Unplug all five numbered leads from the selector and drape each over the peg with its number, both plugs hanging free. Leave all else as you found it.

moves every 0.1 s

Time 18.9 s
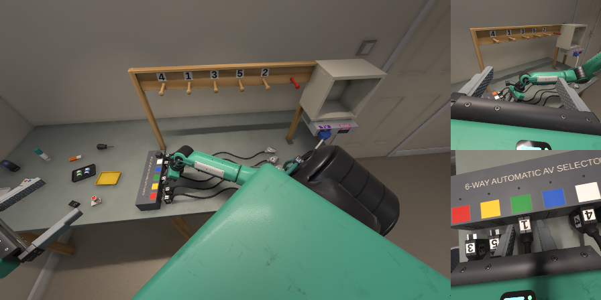C549 R421693361442581494489500599038e540646329 L412586288548507587586516451110e410651184

R498510499
hold
hold
R501500499500500500462
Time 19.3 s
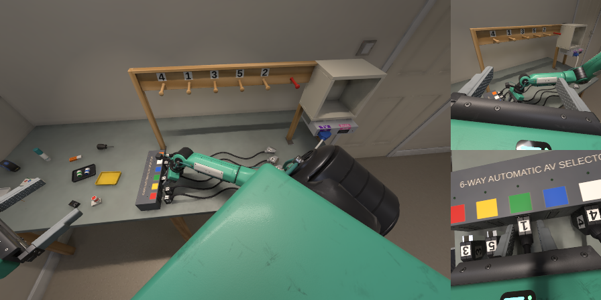C549 R421695361442581494489500599036e539646328 L412586288548507587586516451110e410651184

hold
hold
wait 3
R504499499
R508499500
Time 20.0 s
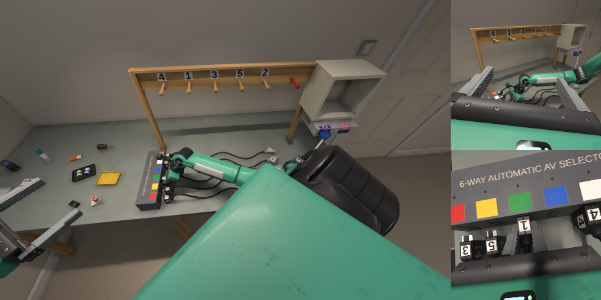C549 R421695361442581494489500599019e539646328 L412586288548507587586516451110e410651183

R513499500
R517499501
R519500501
R516501501
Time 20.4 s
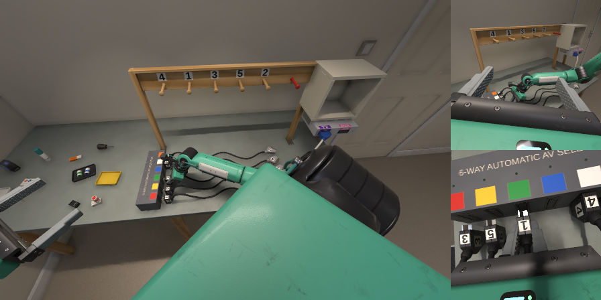C549 R426695361442581494489500599019e543646329 L412586288549507587586516451110e410651184

R507504501
R502506500500500500519 L498500500
R501504499
R501500499
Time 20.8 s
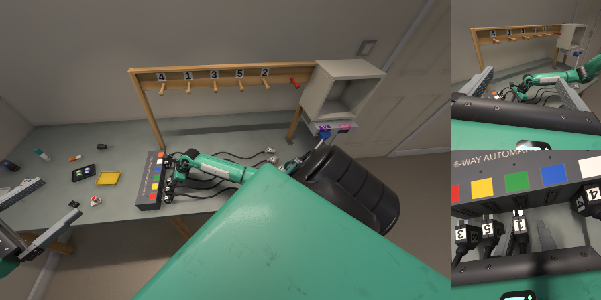C549 R428697361442581494489500599038e545646328 L412586288548507587586516451110e410651184

hold
hold
hold
hold
R500490499
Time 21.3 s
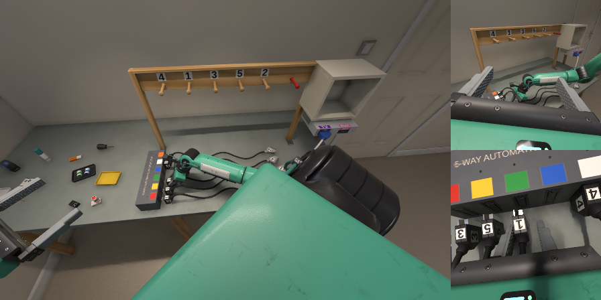C549 R427697362442581494489500599038e545646328 L412586288548507587586516451110e410651184

R499480500
R497469505e495495508
R494465513e491493512
R491474529e483489517
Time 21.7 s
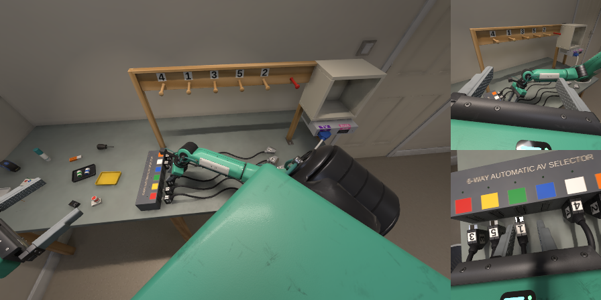C549 R426686364442581494489500599038e544644331 L412586288548507587586516451110e410651184

R490489542500500501500e477487519
R489499547e473487518
R489505542e473489515
R491513527e476493507
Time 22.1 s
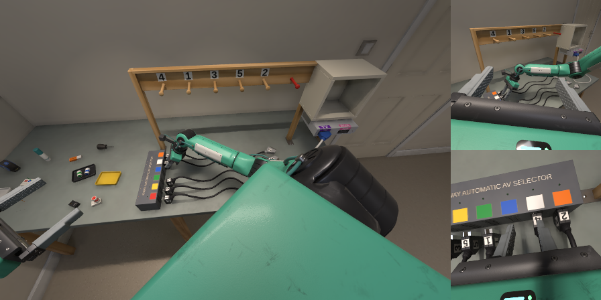C549 R421685382441581494489500599038e534639338 L412586288548507587586516451110e410651184

R493521512
R494522503
R495519499
R498511499
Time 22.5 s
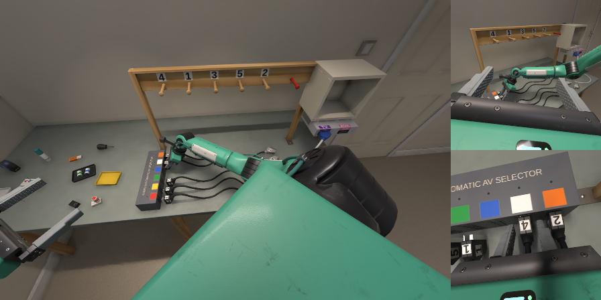C549 R418694386441581494489500599038e528639338 L412586288548507587586516451110e410651183

hold
hold
R501498499500500500462
hold
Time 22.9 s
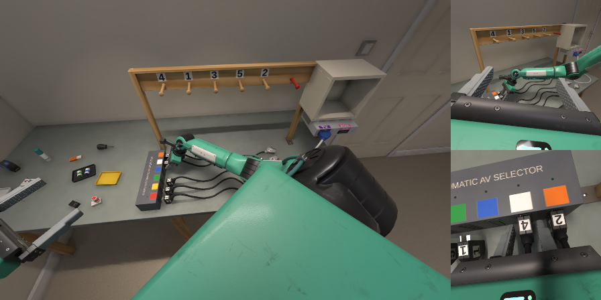C549 R418695386441581494489500599028e528639338 L412586288548507587586516451110e410651183

hold
hold
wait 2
R504499499
R508499500
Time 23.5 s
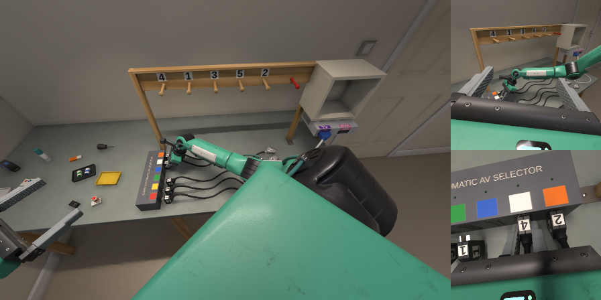C549 R419695386441580494489500599019e528639338 L412586288548507587586516451110e410651183

R513499500
R517499500
R519500501 L503498498
R519502501
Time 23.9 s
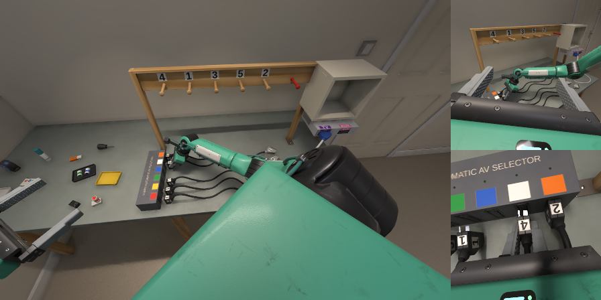C549 R424695386441580494489500599019e532639338 L412586288549507587586516451110e410651183

R509504500
R503506500500500500519 L498501500
hold
L500499499
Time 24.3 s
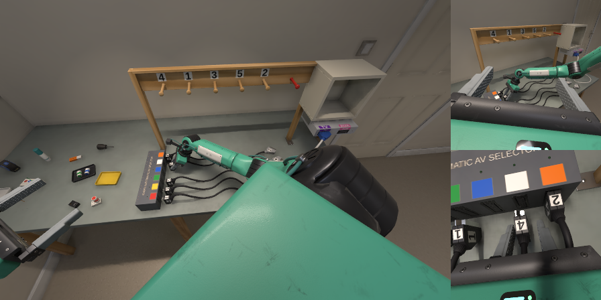C549 R425697386441580494489500599038e534640337 L412587288548507587586516451110e410651183

R501499499
hold
R501499499
L500500499
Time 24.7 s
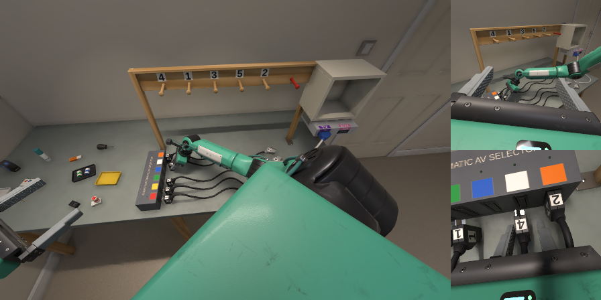C549 R425697386441580494489500599038e534640337 L412586288548507587586516451110e410651183

hold
hold
R500490499
R499481500
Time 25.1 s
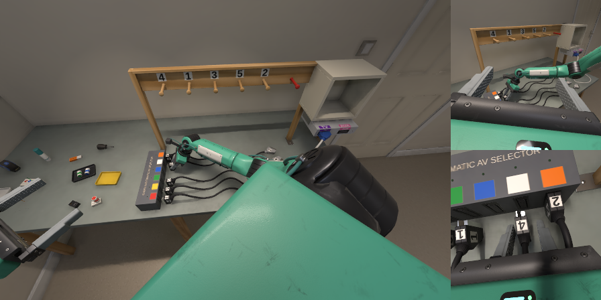C549 R425695386441580494489500599038e534639338 L412586288548507587586516451110e410651183

R497469504
R494464510e492492510
R489476522
R486495530500500501500
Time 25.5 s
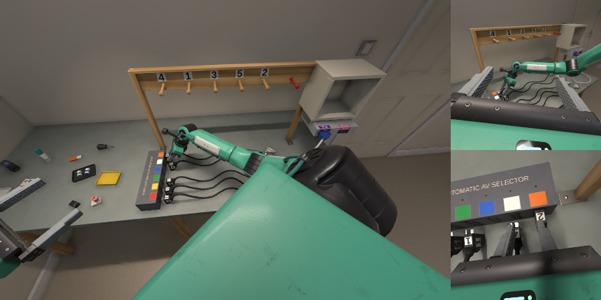C549 R421685393441580494489500599038e531636342 L412586288548507587586516451110e410651184

R487512524
R491521512
R494522502
R496518499
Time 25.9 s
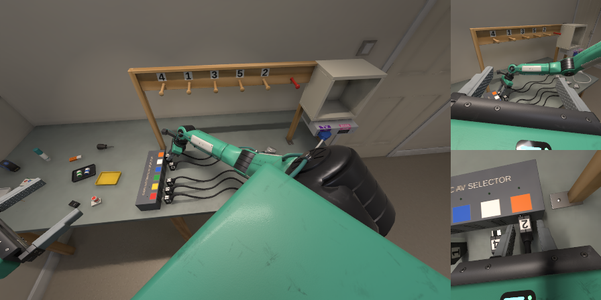C549 R418693398440580494489500599038e522633343 L412586288548507587586516451110e410651183

R497510498
R500503499500500500500
R501499500
R501499500500500500462
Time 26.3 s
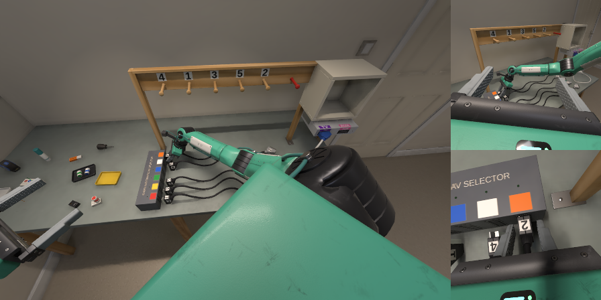C549 R417695398440580494489500599038e520633342 L412586288548507587586516451110e410651183

hold
hold
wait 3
R504498499
R508498500
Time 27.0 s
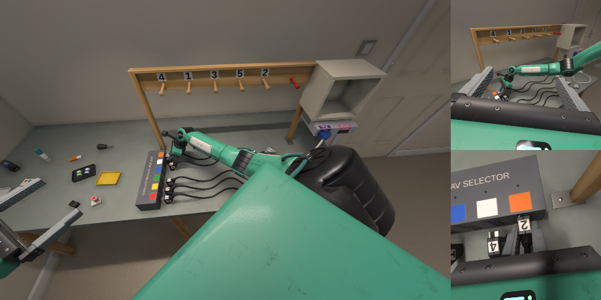C549 R417695398440580494489500599019e520633342 L412586288548507587586516451110e410651183

R513498500
R517498500
R519499501
R519501501
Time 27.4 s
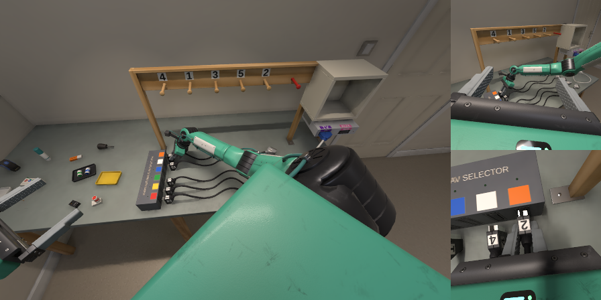C549 R422695398440580494490500599019e526634342 L412586288549507587586516451110e410651183

R509504500 L501499499
R502506500500500500519
R499504499 L498500499
hold
